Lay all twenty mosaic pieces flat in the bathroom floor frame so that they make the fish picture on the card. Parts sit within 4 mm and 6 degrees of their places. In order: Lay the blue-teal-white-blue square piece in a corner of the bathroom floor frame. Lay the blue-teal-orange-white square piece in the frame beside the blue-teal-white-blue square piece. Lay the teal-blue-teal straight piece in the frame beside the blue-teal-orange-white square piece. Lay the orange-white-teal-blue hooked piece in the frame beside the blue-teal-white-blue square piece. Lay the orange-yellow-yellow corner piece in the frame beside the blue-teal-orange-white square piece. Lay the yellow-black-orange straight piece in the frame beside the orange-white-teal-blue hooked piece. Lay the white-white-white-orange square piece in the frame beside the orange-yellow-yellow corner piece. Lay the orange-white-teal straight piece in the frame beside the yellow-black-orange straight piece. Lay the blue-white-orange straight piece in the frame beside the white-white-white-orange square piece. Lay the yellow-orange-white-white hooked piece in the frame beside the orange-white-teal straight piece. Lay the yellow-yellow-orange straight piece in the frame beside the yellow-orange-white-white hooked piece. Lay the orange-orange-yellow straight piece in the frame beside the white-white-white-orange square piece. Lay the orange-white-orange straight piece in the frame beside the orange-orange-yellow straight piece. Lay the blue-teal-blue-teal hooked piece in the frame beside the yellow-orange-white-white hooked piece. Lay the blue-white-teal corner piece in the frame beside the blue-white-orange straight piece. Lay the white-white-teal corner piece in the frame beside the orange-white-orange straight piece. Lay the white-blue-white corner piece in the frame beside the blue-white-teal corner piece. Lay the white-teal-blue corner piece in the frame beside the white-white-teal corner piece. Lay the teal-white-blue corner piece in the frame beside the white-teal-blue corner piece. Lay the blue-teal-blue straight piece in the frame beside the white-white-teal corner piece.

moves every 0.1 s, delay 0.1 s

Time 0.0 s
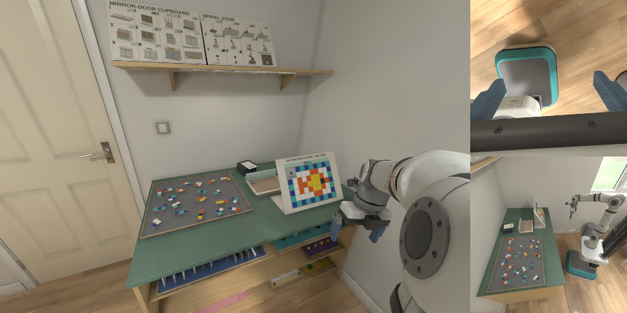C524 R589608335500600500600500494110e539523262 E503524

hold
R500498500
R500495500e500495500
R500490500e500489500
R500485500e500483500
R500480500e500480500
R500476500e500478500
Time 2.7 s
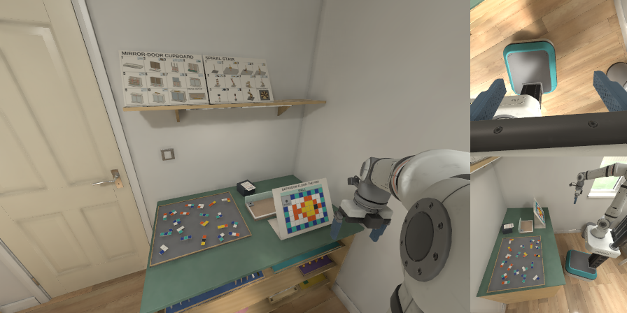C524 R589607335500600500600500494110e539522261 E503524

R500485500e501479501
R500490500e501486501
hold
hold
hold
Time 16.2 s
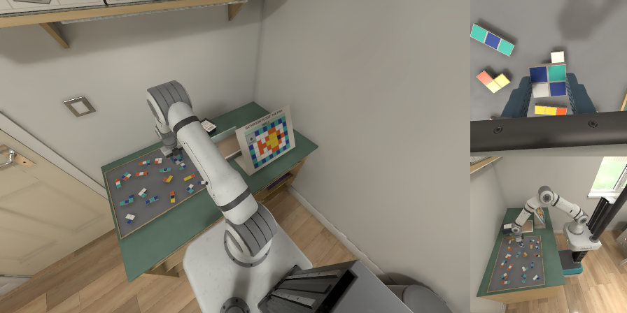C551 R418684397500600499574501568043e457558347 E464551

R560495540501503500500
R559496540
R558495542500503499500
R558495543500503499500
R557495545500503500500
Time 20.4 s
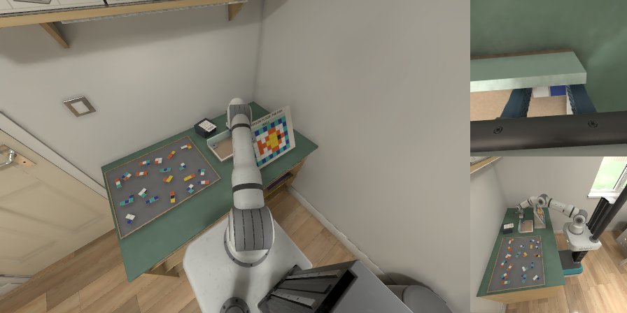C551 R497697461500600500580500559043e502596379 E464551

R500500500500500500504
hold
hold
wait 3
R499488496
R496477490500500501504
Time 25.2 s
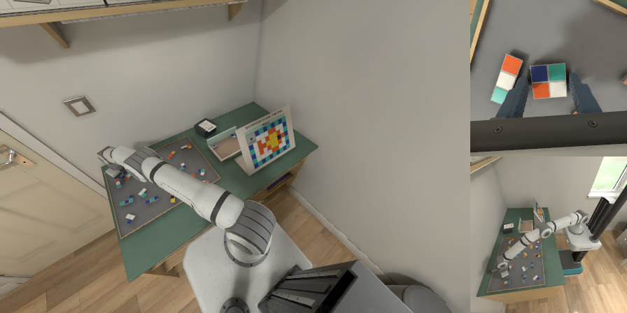C551 R333701376478597510542500591051e420607329 E464551

R500500500500500500489
hold
hold
hold
hold
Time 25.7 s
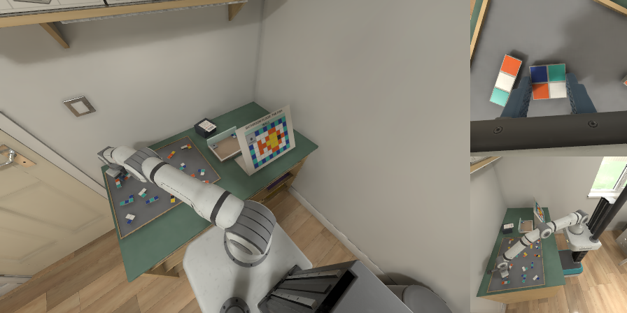C551 R332701376478597510542500591043e420607329 E464551

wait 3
R504488500
R511478501501501500500
R531472505501502501500
R552478508500503500500
R566486512499504500500
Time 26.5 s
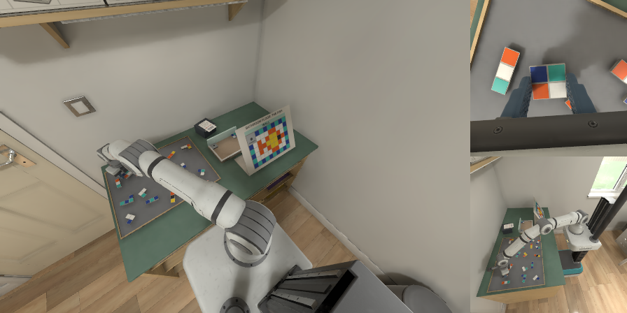C551 R341693377478597511544500590043e425587331 E464551

R570494513499505500500
R572499516500506499500
R571499518500506499500
R570500522500506499500
R569500526500506499500
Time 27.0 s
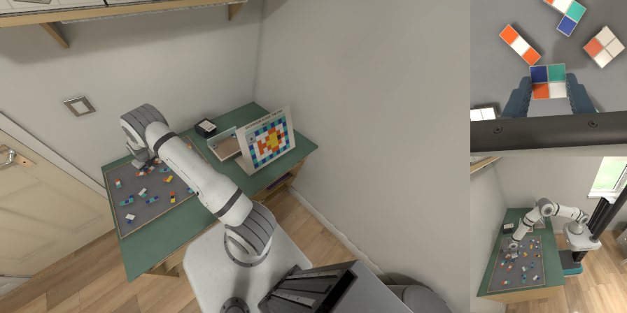C551 R376691385479597513552500585043e440566338 E464551

R567500529500507499500
R566500530500507500500
R566500531500507500500
R566500532500507500500
R566500532500507499500
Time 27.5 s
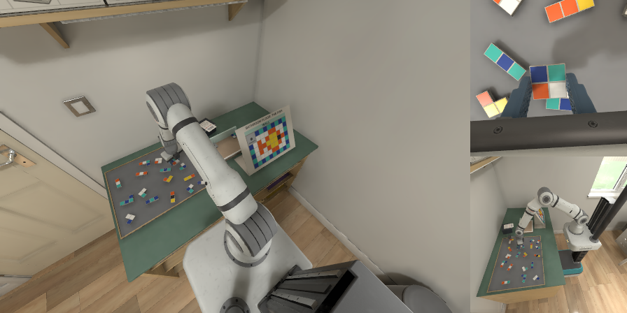C551 R410691400480597515562500579043e457559349 E464551

R565500532500507499500
R565499532500507499500
R566500532500507500500
R565500534500507500500
R563500536500507500500
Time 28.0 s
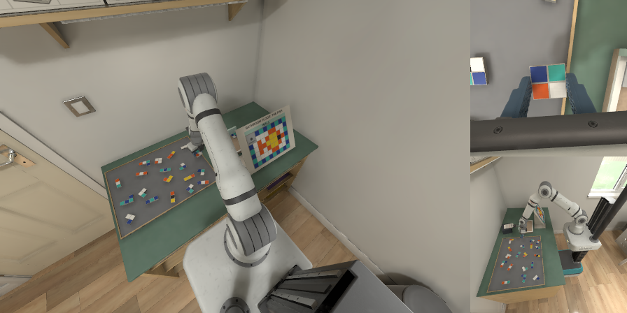C551 R444691416482597517571500570043e477558359 E464551

R560500540500506499500
R558500543500506499500
R555500547500505500500
R551500549500505500500
R545501547500504500500
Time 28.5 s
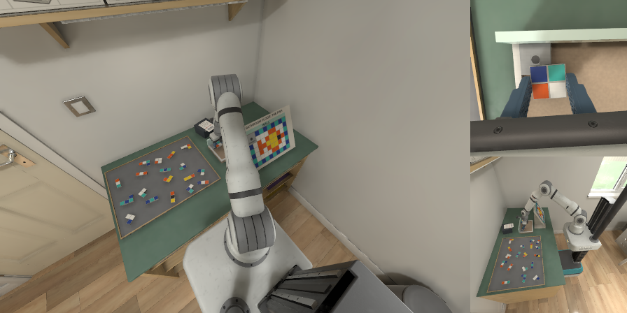C551 R473691438484597518578501563043e495566368 E464551

R538502541501504499500
R525505529
R514507518
R505506508
R502503503500501500500
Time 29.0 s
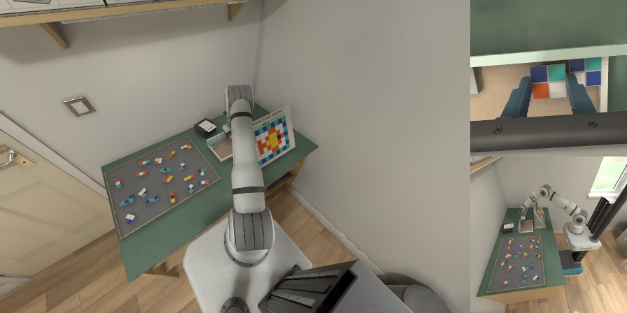C551 R488693454486597519580500560043e501575373 E464551

hold
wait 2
R499500500
R498501501
R498503501
R499504501
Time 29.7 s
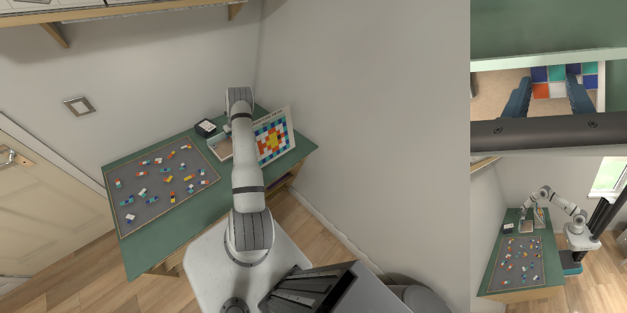C551 R488694454486597519581500559043e501576373 E464551

R500504500
R500503500
R500503500
R500502501
hold
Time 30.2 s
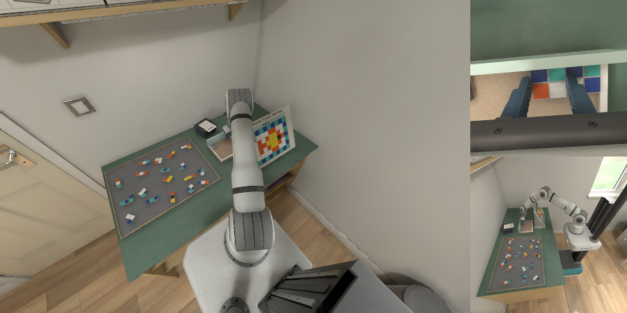C551 R487696455486597519581500559043e501578374 E464551

R501500501
hold
hold
hold
R500499500500500500504
hold
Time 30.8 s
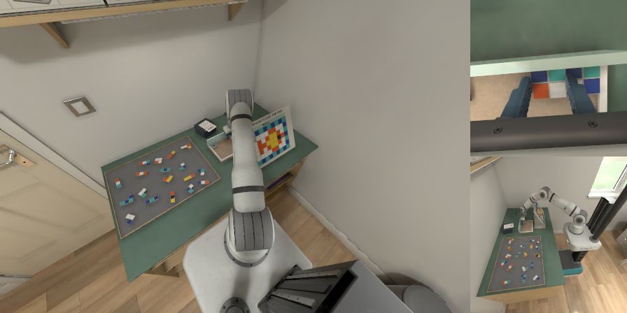C551 R488696455486597519581500559043e501578374 E464551

hold
R500500500
hold
hold
R499489496
R497478491500501500526
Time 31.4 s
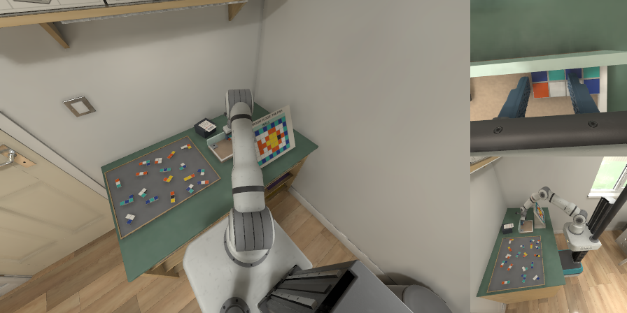C551 R487695454486597519581500559047e501577373 E464551

R483472479499502499500
R468475466498504499500
R455484459497506498500
R450492456497507498500
R447498455497507498500
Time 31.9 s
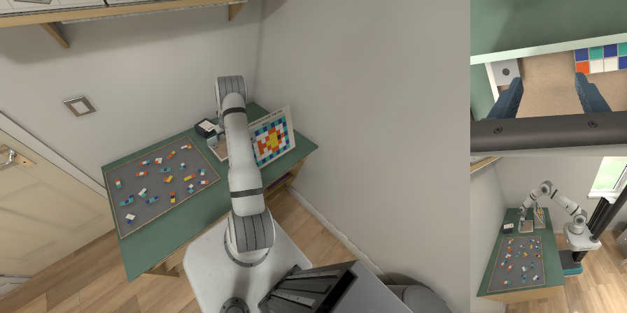C551 R471685438489598517585500552073e490561365 E464551

R446499455496508498500
R445499456496509498500
R445500458496509498500
R444500460495509498500
R443500461495509498500
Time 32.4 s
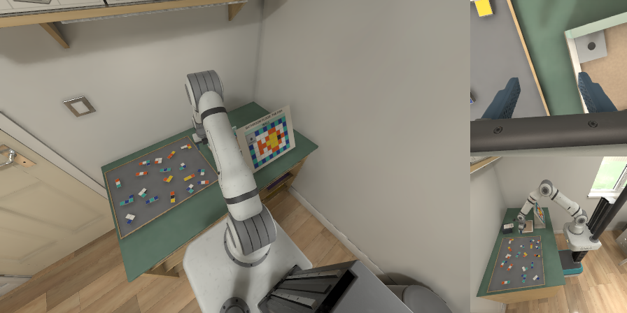C551 R443685417495599512592500539073e472556355 E464551

R441499464495509499500
R440500465496509499500
R439500467496508499500
R439501467496508499500
R439502468496508500500
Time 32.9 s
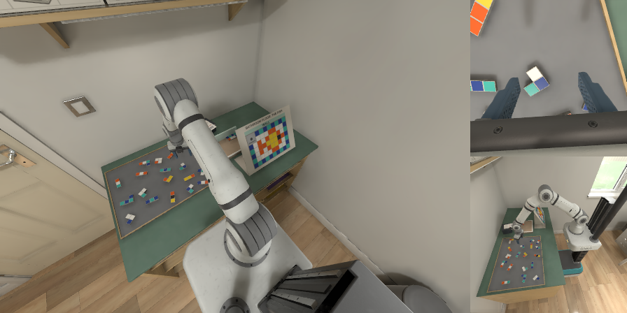C551 R412685399499600505597499524073e454560346 E464551

R441505469496507500500
R449512473497505500500
R460519478497504500500
R477521487498503500500
R490519495
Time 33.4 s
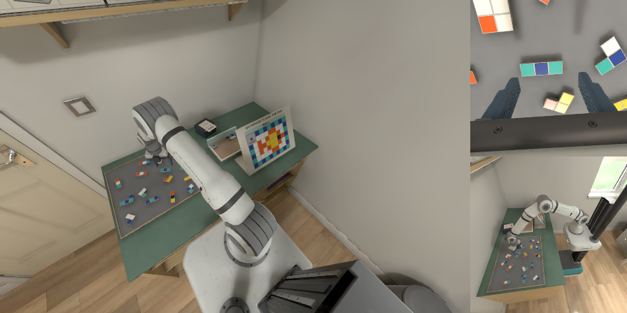C551 R389692387501600500599499515073e440570341 E464551

R497511499
hold
R500500500
hold
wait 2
R501505500
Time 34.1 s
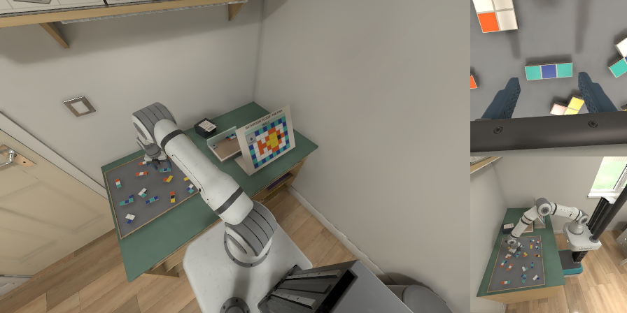C551 R388695386500600500599500515073e439573342 E464551

R501511500
R501514501
R500513501
R500509500
R500506500
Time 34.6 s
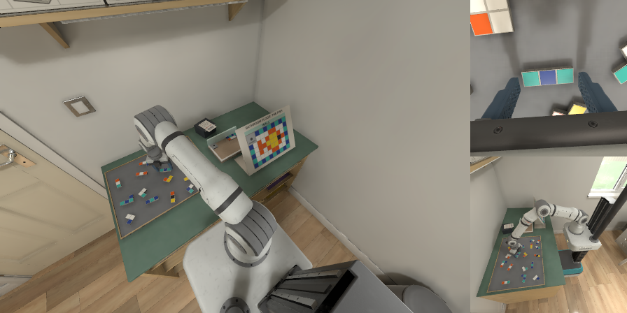C551 R389700387500600500599500515073e438577343 E464551

hold
R500501500
hold
R500500499500501500489
hold
R500499500
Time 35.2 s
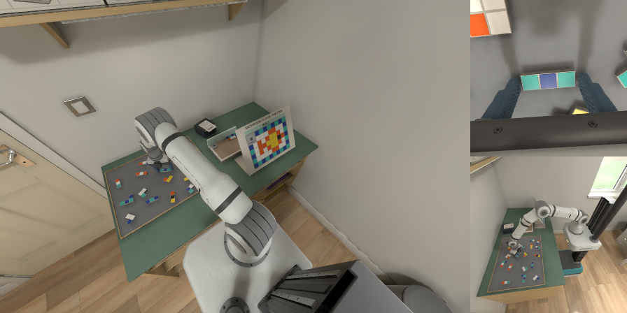C551 R389702387500600500599500514073e438577343 E464551

hold
hold
hold
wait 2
R502490501500499500500
R508480504
